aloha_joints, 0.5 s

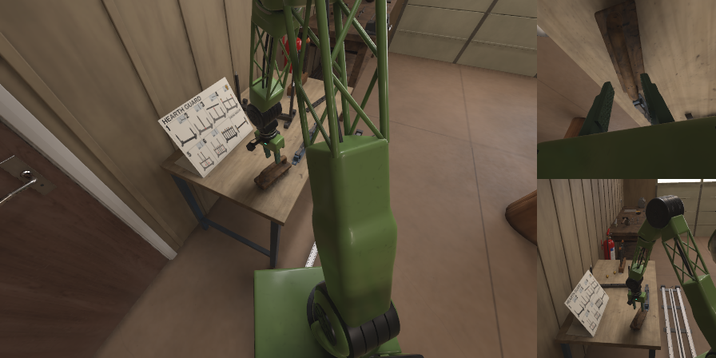R joints -17 30 132 -26 20 -92, 611 135 867, 4 -14 -99, 73 68 -7, 44. Torso joints 573. Base. Camera 16 190 1488, 62 -4 -78, -6 -100 0
[-0.305, 0.517, 2.312, -0.449, 0.350, -1.598, 0.42, 0.573, 0.000, 0.000, 0.000]

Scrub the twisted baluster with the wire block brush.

[-0.311, 0.522, 2.314, -0.446, 0.344, -1.591, 0.42, 0.573, 0.000, 0.000, 0.000]
